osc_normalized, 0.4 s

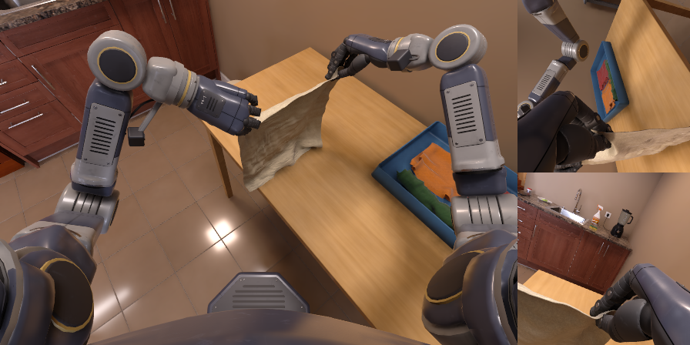R 589 -181 1154, 18 42 -89, 79 47 38, 0, tips 11 43 124, 23 48 125, 5 53 127, -12 47 122, -28 49 109. L 428 27 1158, 53 -37 -76, 57 82 -1, 0, tips 13 -50 123, 23 -53 127, 4 -50 126, -13 -47 121, -28 -49 110. Base. Head 0 60. Camera 101 -1 1521, 50 0 -87, 0 -100 0

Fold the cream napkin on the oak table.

[0.170, 0.131, -0.113, -0.038, -0.041, -0.082, 1.00, 0.000, 0.000, 0.000, 0.000, 0.000, 0.000, 0.000, 0.000, 0.000, 0.000, 0.000, 0.000, 0.000, 0.000, 0.000, 0.168, 0.132, -0.115, 0.005, -0.001, -0.005, 1.00, 0.000, 0.000, 0.000, 0.000, 0.000, 0.000, 0.000, 0.000, 0.000, 0.000, 0.000, 0.000, 0.000, 0.000, 0.000, 0.000, 0.000, 0.000, 0.000, 0.000]
